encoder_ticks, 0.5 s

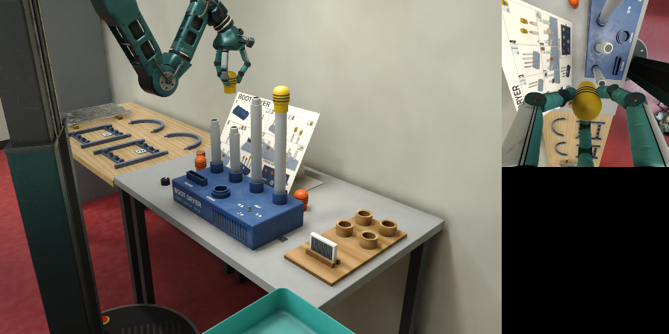R joints -31 19 127 -19 -109 -163, 422 164 384, 0 0 -100, -100 -4 0, 36, tips 0 -24 152, 24 14 152, -23 13 152. Torso joints 835. Base. Camera 162 -1195 676, 21 89 -39, 97 -24 -1
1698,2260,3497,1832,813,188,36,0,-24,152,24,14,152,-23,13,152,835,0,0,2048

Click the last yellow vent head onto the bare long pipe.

1699,2262,3489,1833,817,189,21,0,12,128,-19,-11,116,20,-11,115,835,-71,4,1967
